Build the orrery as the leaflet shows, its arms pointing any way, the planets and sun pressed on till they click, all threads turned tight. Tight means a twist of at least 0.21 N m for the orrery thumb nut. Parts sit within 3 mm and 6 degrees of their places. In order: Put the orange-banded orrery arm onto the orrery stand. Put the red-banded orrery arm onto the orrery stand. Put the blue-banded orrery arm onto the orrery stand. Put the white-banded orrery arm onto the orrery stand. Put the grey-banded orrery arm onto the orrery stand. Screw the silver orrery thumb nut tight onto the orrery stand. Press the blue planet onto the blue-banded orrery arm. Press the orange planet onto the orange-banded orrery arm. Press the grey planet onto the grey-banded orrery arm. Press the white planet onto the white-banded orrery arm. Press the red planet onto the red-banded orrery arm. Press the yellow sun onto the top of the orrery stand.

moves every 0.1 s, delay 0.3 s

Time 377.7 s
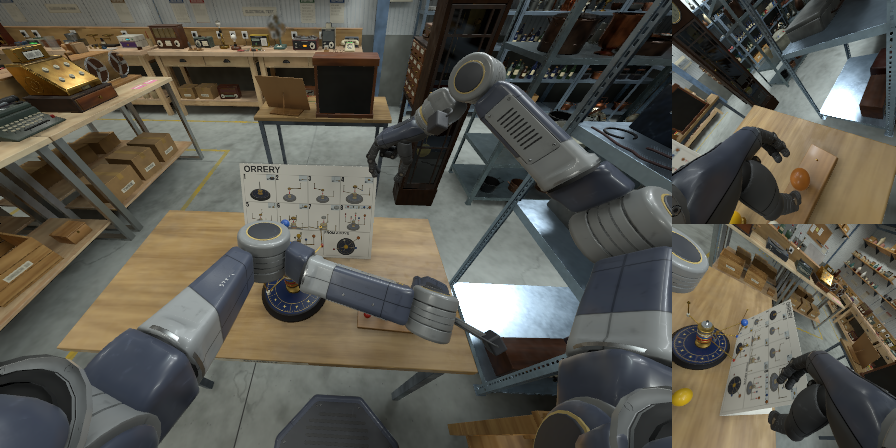C546 R530576367500600500413500549038t515520624i524573625m506573625r490540566l479539560e597554300 L554636307500600500445500416048t515485624i524422625m506422625r490460566l479461560e466584313

L500511499
L499506499
hold
hold
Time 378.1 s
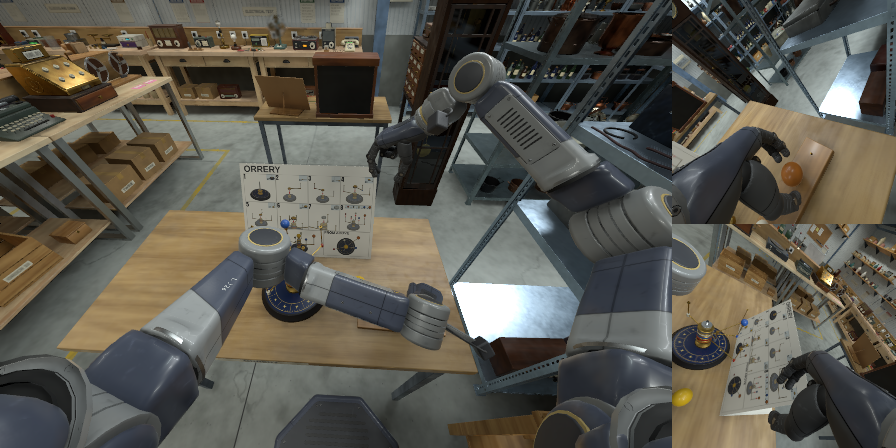C546 R530576367500600500413500549038t515520624i524573625m506573625r490540566l479539560e597554299 L554644307500600500446500416048t515485624i524422625m506422625r490460566l479461560e465587312

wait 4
L498499499
hold
hold
hold
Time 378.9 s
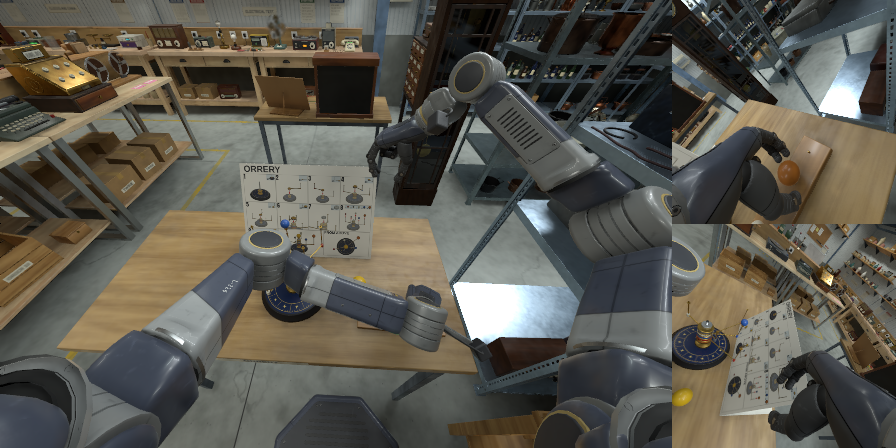C546 R530576367500600500413500549038t515520624i524573625m506573625r490540566l479539560e597554300 L554646307500600500446500416048t515485624i524422625m506422625r490460566l479461560e465588312

L500500499
L501500498
hold
hold
hold
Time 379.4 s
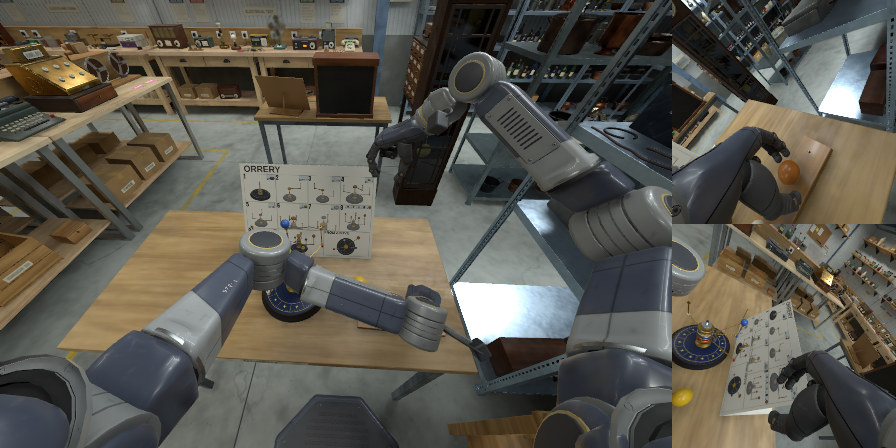C546 R530576367500600500413500549038t515520624i524573625m506573625r490540566l479539560e597554300 L554646307500600500446500416048t515485624i524422625m506422625r490460566l479461560e465588312

Lt500495500i500505500m500505500
hold
Lt500495500i500505500
Lt500496500i500505500m500505500
Lt500496500i500505500
Li500505500m500505500
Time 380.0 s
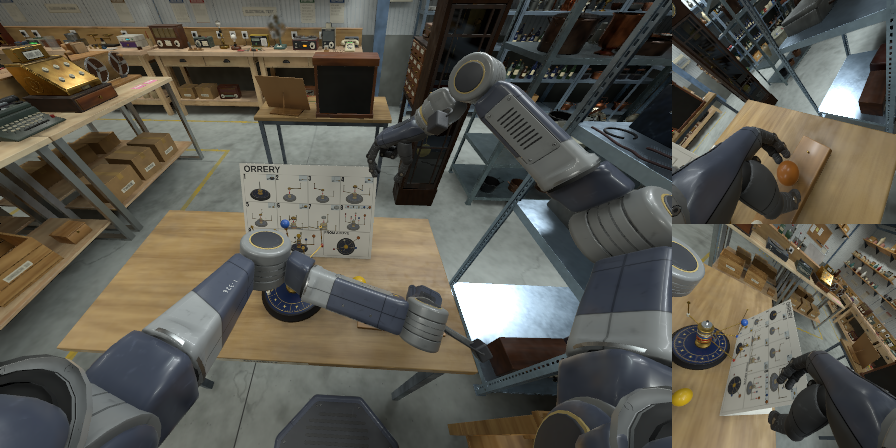C546 R530576367500600500413500549038t515520624i524573625m506573625r490540566l479539560e597554300 L554646307500600500446500416042t515482624i524425625m506425625r490460566l479461560e465588312

L499499499t500496500i500505500m501500500
Lt500499500i500499500m500499500
Lt500496499i500501499m500501499r500500499
Li499502499m500503499r500500497l501500498
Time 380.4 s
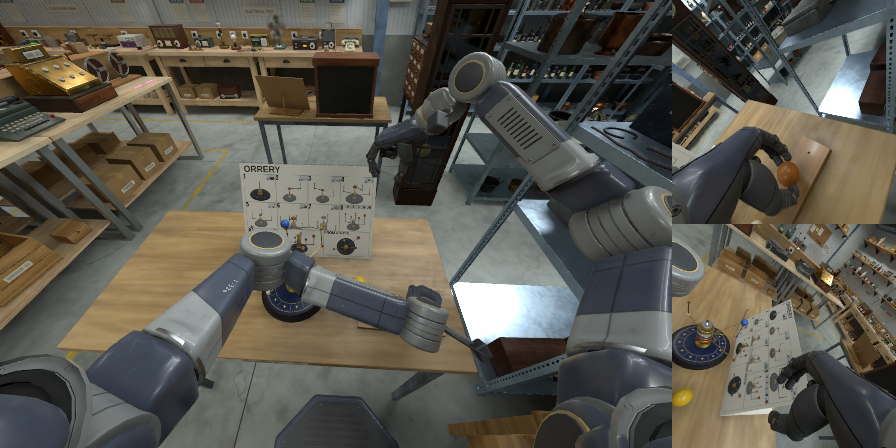C546 R530576367500600500413500549038t515520624i524573625m506573625r490540566l479539560e597554300 L554646307500600500446500416032t515478624i524430625m506430625r490460566l479461560e465588312

hold
L499498499r500500497l501500497
L499495499m500502500r500499498
L499492499l500499498
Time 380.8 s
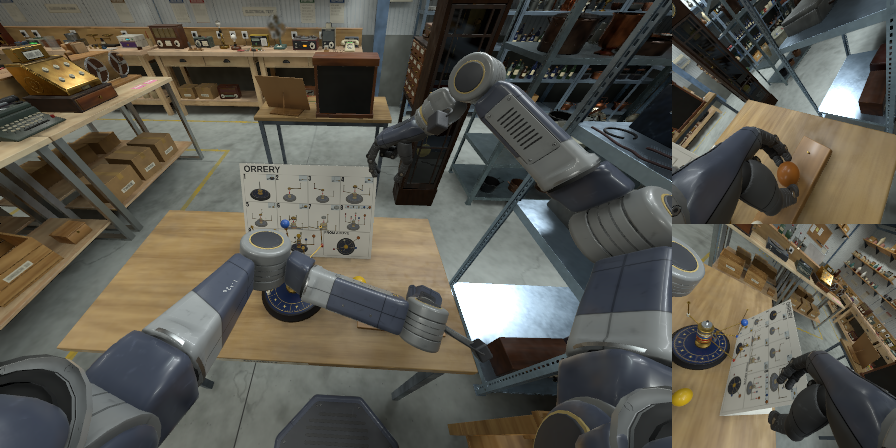C546 R530576367500600500413500549038t515520624i524573625m506573625r490540566l479539560e597554300 L554646307500600500446500416031t515477624i524431625m506430625r490460565l479461559e465588312

L496486501r500499499
L491478503e492489506
L482470507e483485509
L471465511e471483511
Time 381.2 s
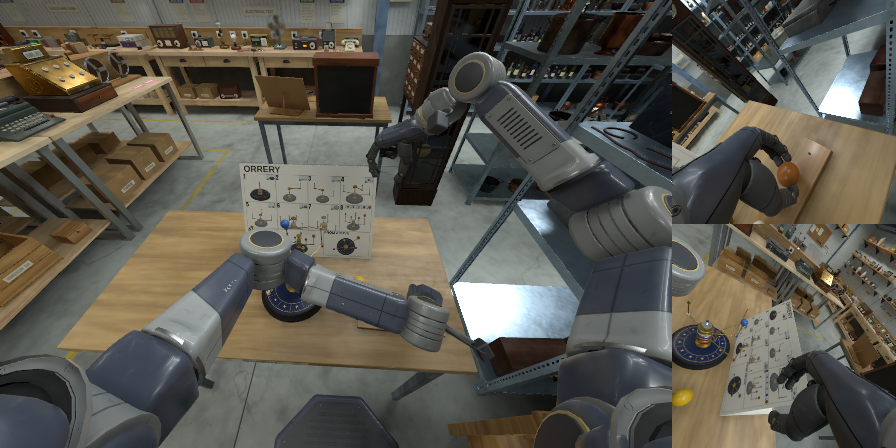C546 R530576367500600500413500549038t515520624i524573625m506573625r490540566l479539560e597554300 L554644307500600500445500416031t515477624i523431625m506431625r490460562l479461556e465587312

L464463514t501496500i500502500r500499499l500500499
L461464516t501495500
L459467517r499499498
L458469518t500494499i500503499m500503499l500499499e456484501
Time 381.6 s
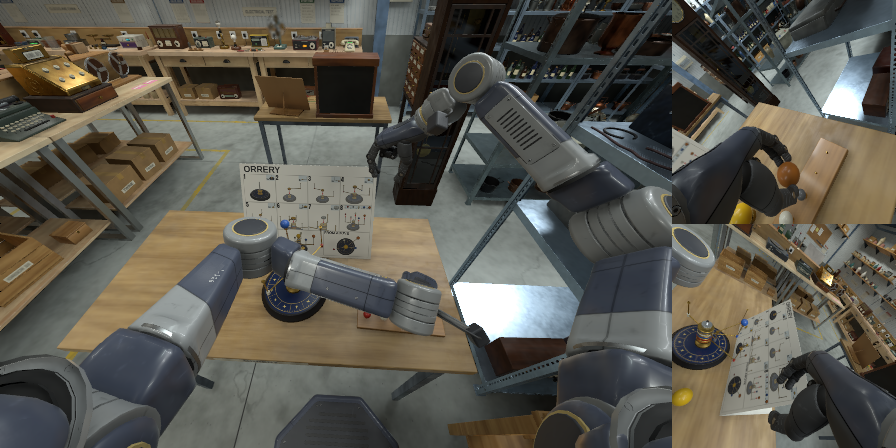C546 R530576367500600500413500549038t515520624i524573625m506573625r490540566l479539560e597554300 L546632310500600500446500416031t515477624i523431625m506431625r490459561l479460555e457581316

L457471518500500501500i500504499e454483498
L456473518m500504499e453487493
L456475519e453490489
L455477520e453494484
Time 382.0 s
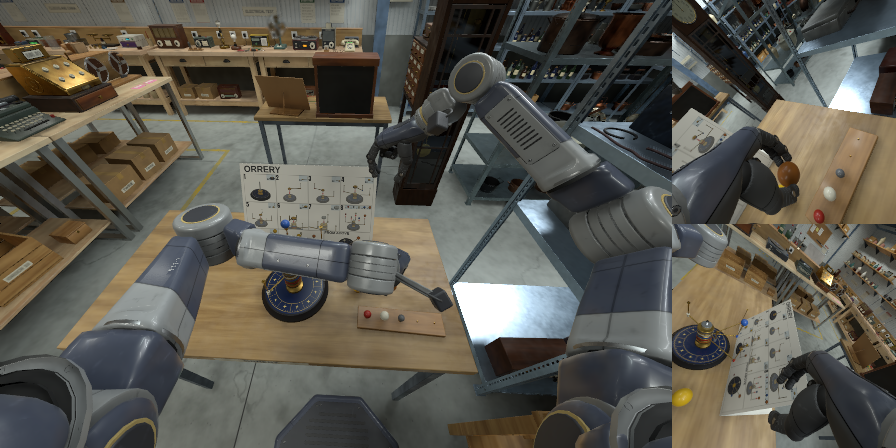C546 R530576367500600500413500549038t515520624i524573625m506573625r490540566l479539560e598554299 L529617318501600500446500416031t515477624i524431625m506431625r490458560l478460554e439575318

L454479520e453496480
L453481521e456496477
L452484521e458499474
L452487522e462501472
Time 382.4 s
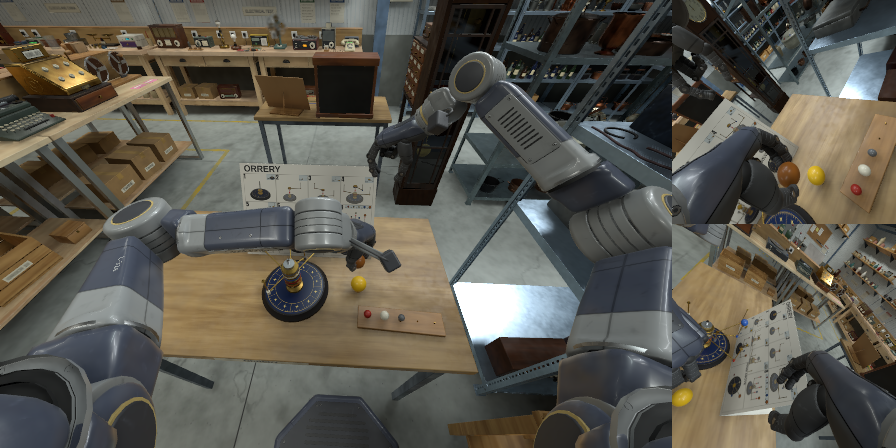C546 R530576367500600500413500549038t515520624i524573625m506573625r490540566l479539560e598554299 L510606327500600500445500416030t515477624i524432625m507431625r490458559l478459554e418571313

L452490522
L451492523
L451495523
L451498523500500501500e479505474
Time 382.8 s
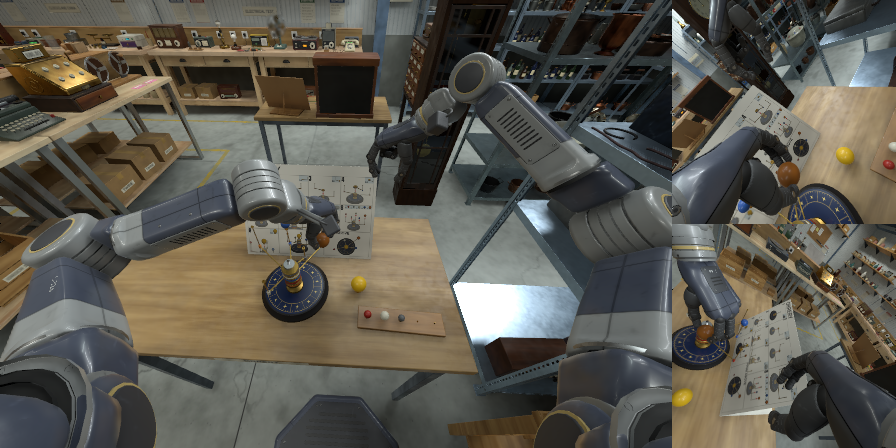C546 R530576367500600500413500549038t515520624i524573625m506573625r490540566l479539560e598554299 L489599337500600500445500416030t515477624i524432625m507431625r490458559l478459554e399570302

L452502523
L452505523
L453509522
L455512522e494509486
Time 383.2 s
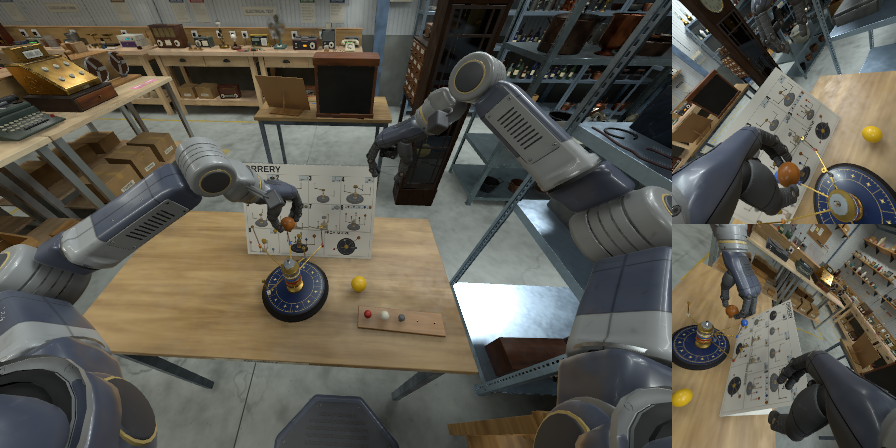C546 R530576367500600500413500549038t515520624i524573625m506573625r490540566l479539560e598554299 L467597347500600500445500416030t515477624i524432625m507431625r490458559l478459554e388572289

L462514518e496508489
L472515513e498507493
L484511507
L494504502500499501500
